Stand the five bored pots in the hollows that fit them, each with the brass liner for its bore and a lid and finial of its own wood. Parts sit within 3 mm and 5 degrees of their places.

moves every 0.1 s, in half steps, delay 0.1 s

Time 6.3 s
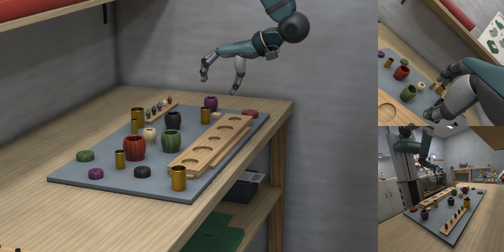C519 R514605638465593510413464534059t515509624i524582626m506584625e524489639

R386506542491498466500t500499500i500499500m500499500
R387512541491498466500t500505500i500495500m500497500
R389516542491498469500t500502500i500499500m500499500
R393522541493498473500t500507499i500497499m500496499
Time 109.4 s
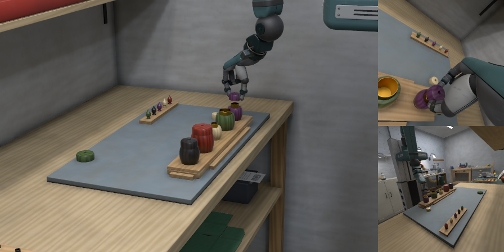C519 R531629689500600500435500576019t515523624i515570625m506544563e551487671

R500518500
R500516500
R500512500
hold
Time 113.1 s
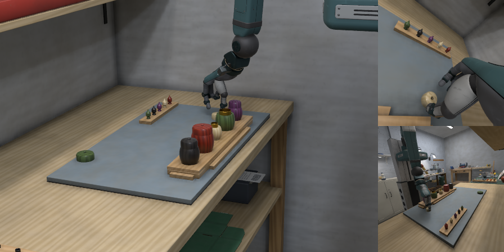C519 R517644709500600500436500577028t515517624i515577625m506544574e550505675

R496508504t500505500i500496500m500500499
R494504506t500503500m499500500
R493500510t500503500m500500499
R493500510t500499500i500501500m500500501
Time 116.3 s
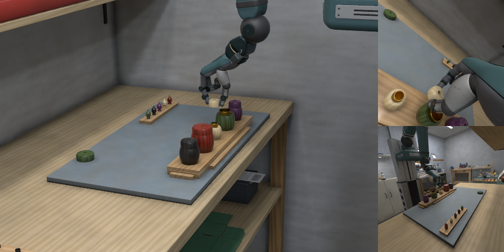C519 R515625661500600501415500552016t515525624i516567625m507544563e537485654

R496508435500484500500
R497506460499490501500
R497502477
R498502490
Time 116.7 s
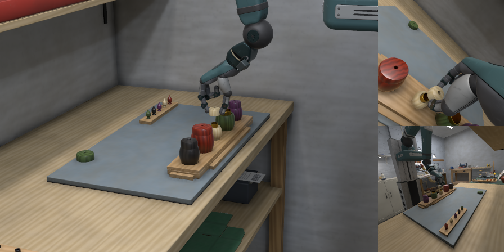C519 R515627649500600500410500543016t515525624i516567625m507544563e531487645

R499500496
hold
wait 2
R500512500
R500522500
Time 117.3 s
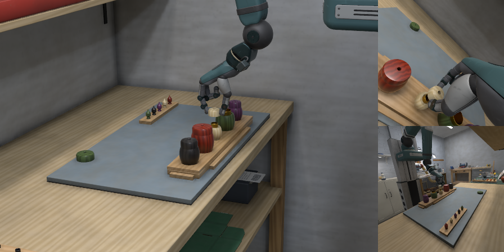C519 R514627648500600500410500543016t515525624i516567625m507544563e531487645

R500526500
R500520500
R500518500
R501518501
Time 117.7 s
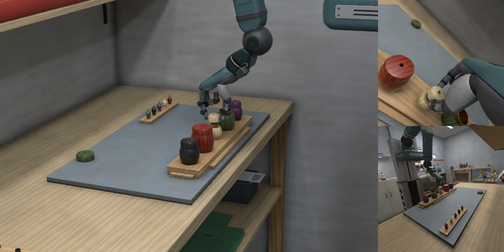C519 R514632648500600500410500543016t515525624i516567625m507544563e530492645

hold
R500504500
hold
R500500500
Rt501508499i500493499
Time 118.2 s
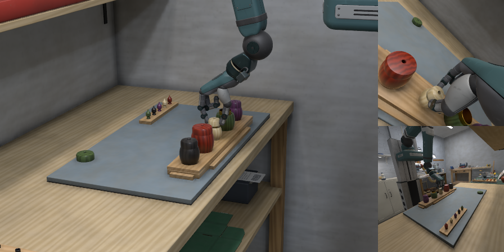C519 R514634648500600500410500543016t515525624i516567625m507544563e529494646

R500504500t500503500i500498500
R500508500t500499500i500501500
Rt500496500i501503500
Rt500496500i500504500
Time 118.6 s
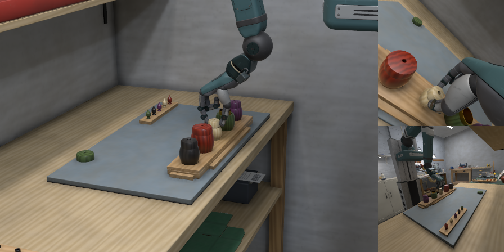C519 R514635649500600500410500543018t515524624i515569625m507544563e529495646

Ri500503500
Rt500498500i500502500m500499504
Ri500502500m500498507
Rt500499500m500498507
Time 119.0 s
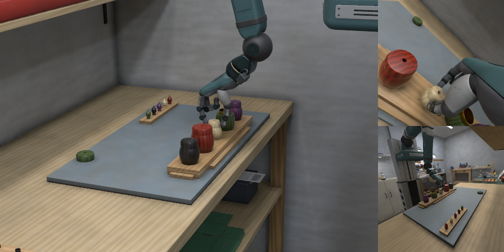C519 R514635649500600500410500543022t515521624i516572625m507544565e529495646

R500498500t500499500m500500506
R500482500m500501505
R496466499500498500500t500494500i500505500
R474460495500494500500t500490500i500510500
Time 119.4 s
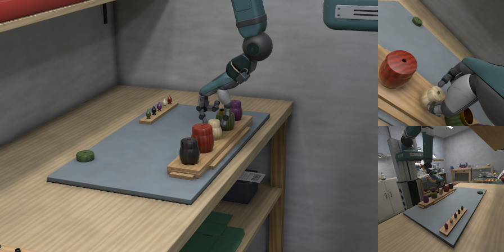C519 R514632649500600500410500543024t515520624i515574625m507543573e530492645

R448466488500490500500
R419478483500488500500
R404490479500486500500
R398504476500486500500
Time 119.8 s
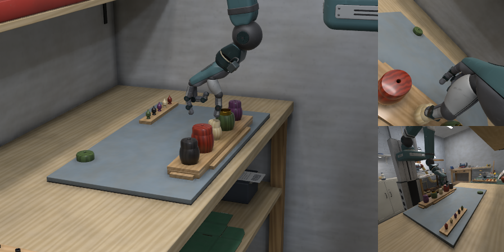C519 R505627647500600500407500538038t515511624i515583626m507543574e530486640

R396514474500486500500
R396518474500488500500
R396518474500488500500
R398520473500488500500
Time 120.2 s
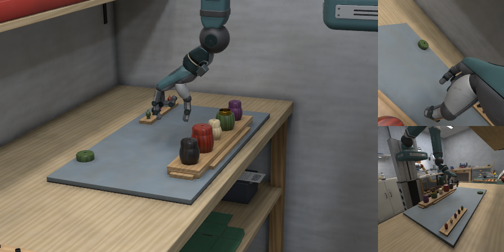C519 R484629642500600500404500528038t515510624i515584625m507543574e526489633

R399520474501490501500
R398520476500492503500
R398520476500492503500
R398524476500492500500
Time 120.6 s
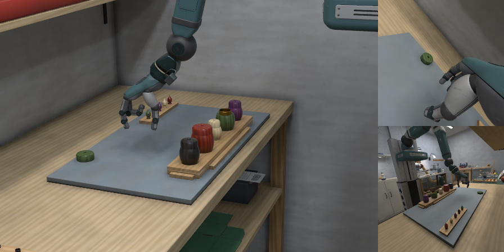C519 R463633637500600500402500521038t515510624i515584625m507543574e522498628

R398526476500492500500
R401526476500494503500
R406526479500494503500
R426522481
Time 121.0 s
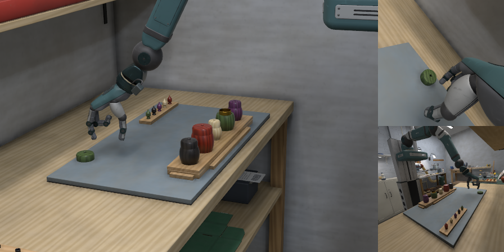C519 R442638632501600500401501516038t515510624i515584625m507543574e520513624

R448516488501496501500
R470508493
R486504497
R496502499
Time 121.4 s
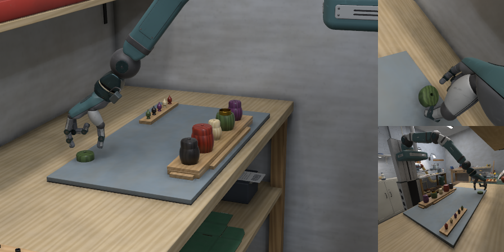C519 R430642630500600500401500513038t515510624i515584625m507543574e520527621

hold
hold
R500500500
R500502500t500502500
R500516500t500506500i500496500
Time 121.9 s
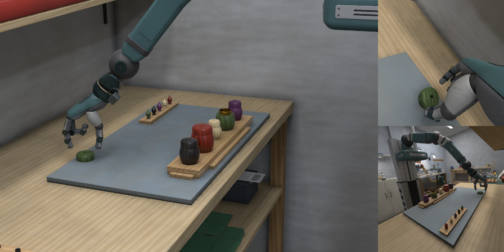C519 R430642629500600500401500513038t515510624i515584625m507543574e520527621

R501532499t500502500i500497500
R503536500t500504500i500496500
R500526500t500503500i500496500
R500514500t500504500i500495500
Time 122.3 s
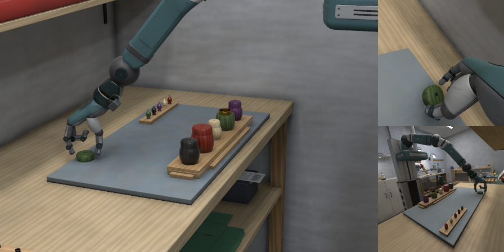C519 R430648629500600500401500513032t515515624i515580626m507543574e522534621

R500506500t500504500i500495500
Rt500504500i499495500
Rt500502500i500498500
Rt501506499i501494499m500500499
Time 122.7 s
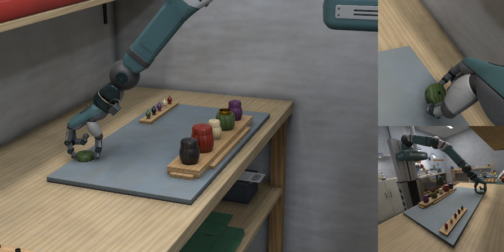C519 R430649629500600500401500513028t515517625i515576626m507543574e522535621

Rt501510498i502490498m500500497
Ri501490498
Rt501511498i501489498m500500497
Rm500500497
R500492500m500500497
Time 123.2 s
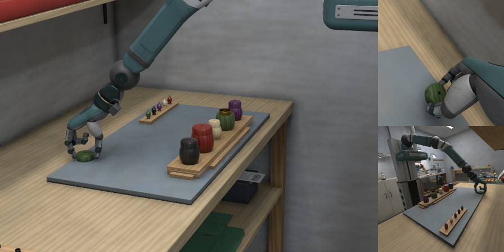C519 R430649629500600500401500513026t515518624i516575625m507543570e522535621

R504484501t500511499m500500497
R526474511500504500500
R551470522500506500500m500500497
R574464533500508500500
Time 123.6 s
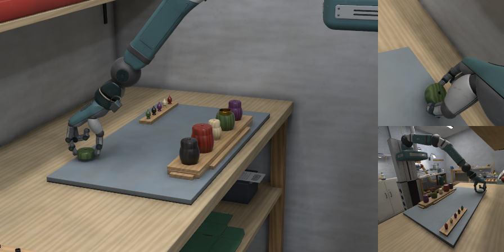C519 R432646630500600500401500514026t515518624i516575625m507543567e521530621

R590464540500508500500
R598466543500510500500m500501498
R601468543500512497500
R600470544500512497500
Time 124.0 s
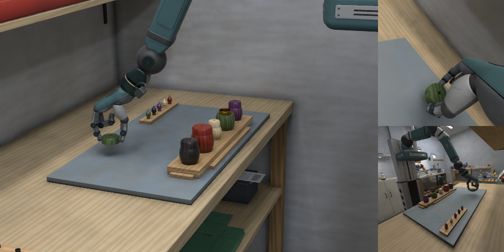C519 R448639637499600500402499519026t515518624i516575625m507544564e521510627

R598472545500512497500
R600474544499514499500
R600474544499514499500
R601476545500514500500
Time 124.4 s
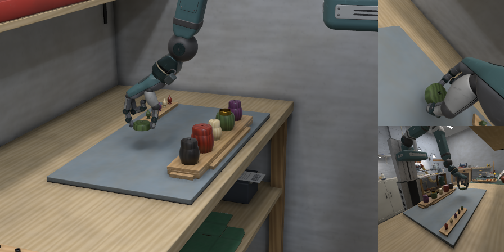C519 R471632647499600500405500530027t515518624i516575625m507544563e525494635

R601478545501516499500
R601482545500518497500
R600482547499518499500
R600484547500520500500
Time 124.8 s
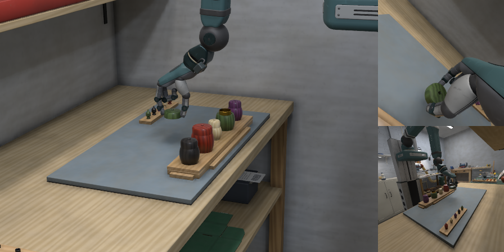C519 R492628655500600500409500540027t515518624i516575625m507544563e531487644

R602484547500520500500
R601488545501522499500
R597492544500522497500
R580494536499520499500
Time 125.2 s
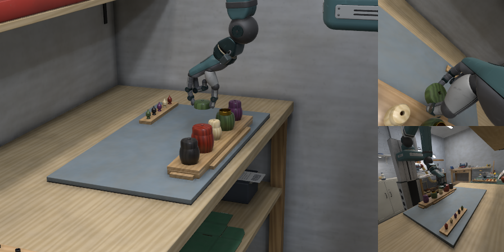C519 R512625664500600500416500554027t515518624i516575625m507544563e538484654

R555496526500514500500
R534498517501508499500
R519500510501504499500
hold
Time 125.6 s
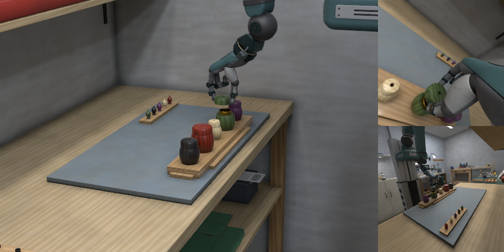C519 R522624668500600500421500561027t515518624i516575625m507544563e541484659

hold
hold
R501514501
R501524501
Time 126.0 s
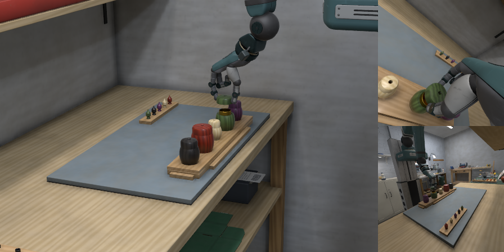C519 R523624669500600500421500561027t515518624i516575625m507544563e541485659

R500526500
R499520501
R500518500
R500518500
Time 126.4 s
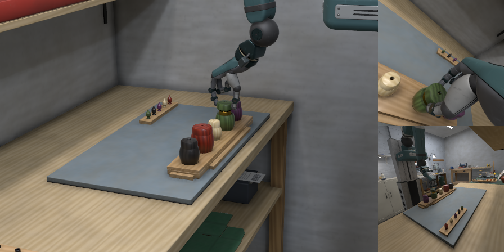C519 R523629669500600500421500561027t515518624i516575625m507544563e540489660

R500512500
hold
hold
hold
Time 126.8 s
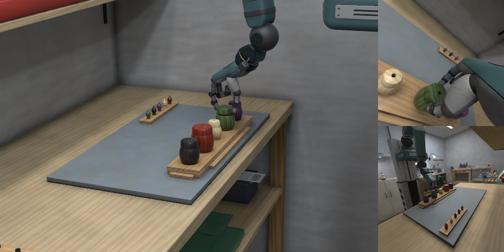C519 R523631669500600500421500561027t515518624i516575625m507544563e539491660

R500504500t501506499i500495499
R500508500t500499500i500499500
Rt500498500i500502500
R500502500t500496500i500504500
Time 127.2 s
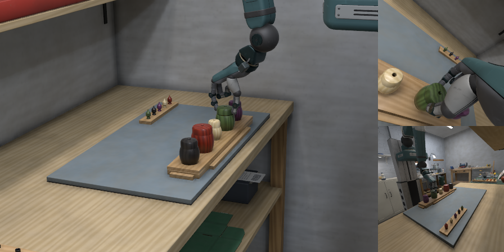C519 R523632669500600500421500561028t515517624i515575625m507544563e539492661

Rt500495500i500506500m500499503
Rm500500506
Rt500498500m500500506
Rm500500506
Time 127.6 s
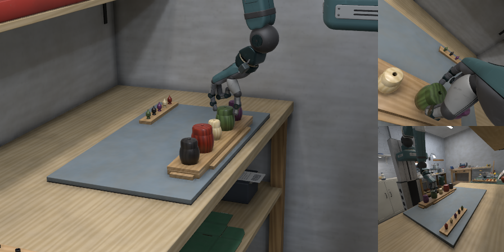C519 R523633669500600500421500561036t515512624i515581625m507544568e539492661

R500498500m500499505
R500482500
R496464504t501506500i500494500m500500502
R479458521500502500500t501512500i500488500
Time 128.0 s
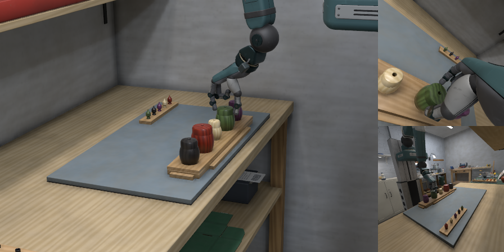C519 R523631669500600500421500561036t515512624i515582625m507543573e539491660

R458464546t500512500i500488500
R437476567500504500500t500501500i500499500
R429488579500504500500t500504499i500495499m500500499
R423504584500504500500t500503500i500497500m500500501
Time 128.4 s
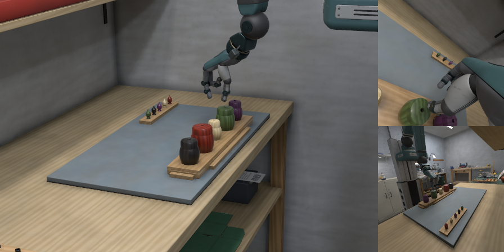C519 R513624679500600500422500563022t515521625i515572625m507543574e543484660

R423518584500504500500
R423524584500504500500t500501500
R425526583t500505499i500495499m500500499
R426528584501502501500t500502500i500498500m499500500
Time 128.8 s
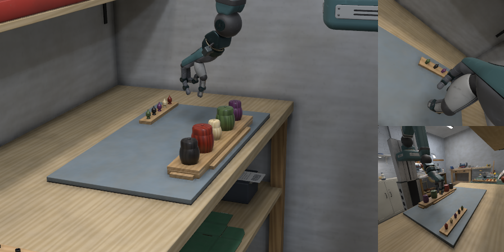C519 R499627694500600500424500565016t516525624i515568625m507543575e542489663

R426528584501502501500t500505499i500495499m500500498
R426530582501502501500t500499500i500502500m500500501
R429530579501502501500m500500501
R444526563
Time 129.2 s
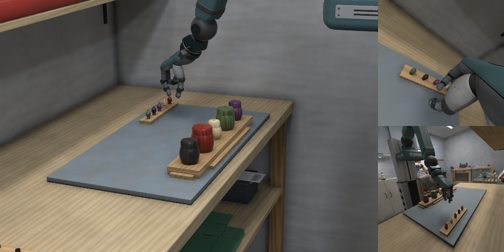C519 R484633711501600500425501566010t516528624i516565625m507543573e541503666

R461518546501502501500
R478510526
R487506513
hold
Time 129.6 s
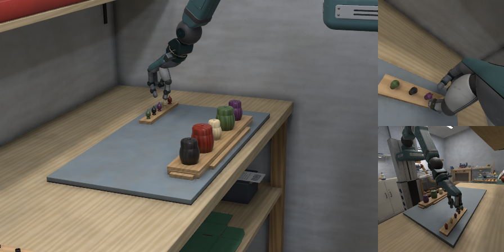C519 R475637721500600500425500567014t515526624i516567625m506543575e541517667

R499502501
hold
hold
R500518500t500501500
R500536500t500505499i500496499m500500498
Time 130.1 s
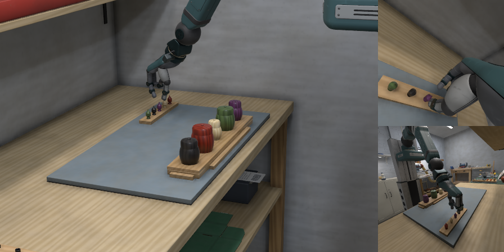C519 R474637722500600500425500567014t515526624i516567625m506543575e541517667

R500540500t500501500i500501500m500500499
R500530500t500503500i500497500m500500498
R501516499t500502501i500499501m500500501
R500506500i500498501
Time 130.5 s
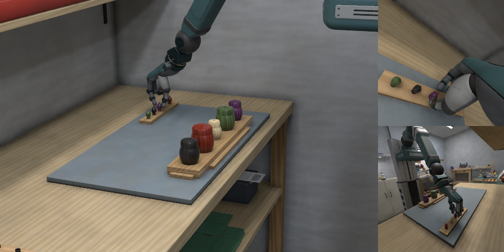C519 R474644722500600500425500567011t516529624i516566625m506543573e541525667

R500502500t500503500i500497500
Rt500504500i500495500
Rt499504500i500495500
Rt499504500i500495500
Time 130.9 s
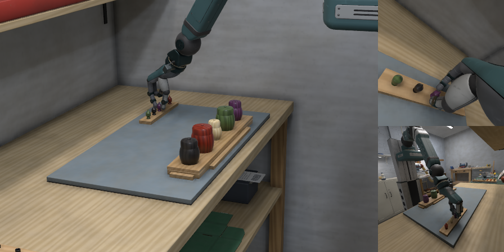C519 R474645722500600500425500567005t516533624i516562626m506543574e541526666

Rt500500499i500498500
Rt501504498i501495498m500500499
R500498500t501508497i501492497m500500497
R500488500t501508498
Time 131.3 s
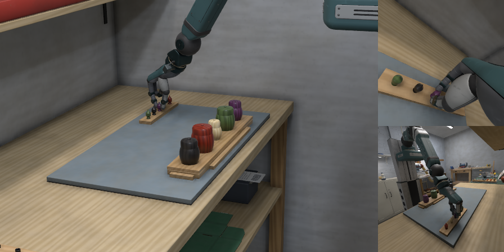C519 R474645722500600500425500567003t515533624i516559625m506543574e541525666

R503478497i501494498m500500497
R524468487m500500497
R548462474500502500500m500500497
R569454461500504500500m500500497
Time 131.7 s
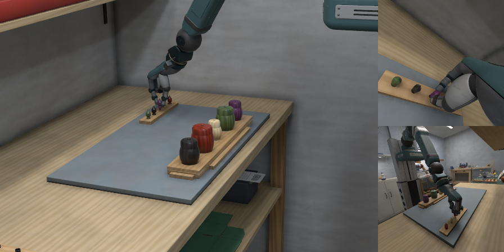C519 R476641721500600501425500567002t515534624i516559625m506544570e541520667

R580452455499504499500
R586452452499504499500m500500497
R590454451499504499500
R591458449499506499500m500500497
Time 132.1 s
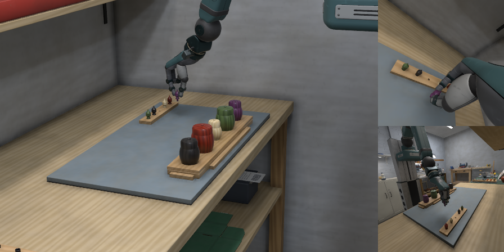C519 R491632712500600501427499569002t515534624i516559625m507544567e543500668

R591462449499506499500
R593470448499506499500
R594474449499506499500m500501498
R594478449499508499500
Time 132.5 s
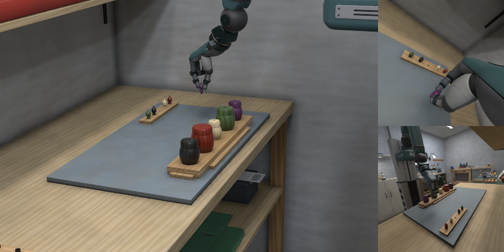C519 R510624701500600500430499571002t515534624i516559625m507544564e548486667

R590482451500508500500
R572488461500506500500
R551492471499504499500
R529496484
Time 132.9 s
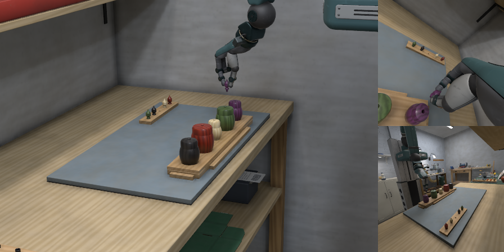C519 R527620692499600501434499575003t515534624i516559625m507545563e553479668

R515498493
R507500498500500500500
hold
hold
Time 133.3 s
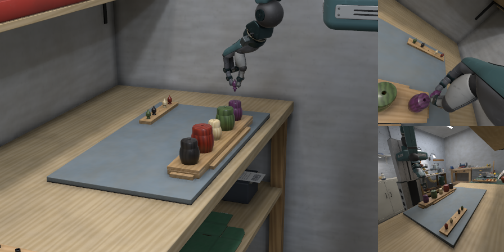C519 R531619689500600500435500576003t515534624i516559625m507545563e554478669

hold
R500516500
R500530500
R500532500
